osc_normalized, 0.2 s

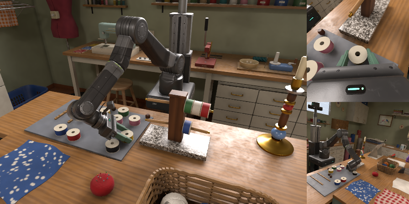R 580 -60 26, -37 67 -64, 88 48 0, 52. Base. Camera 1212 255 570, -84 -27 -48, -31 95 0

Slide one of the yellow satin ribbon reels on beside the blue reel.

[-0.002, -0.004, 0.099, 0.000, 0.000, 0.000, 0.23, 0.000, 0.000, 0.000]
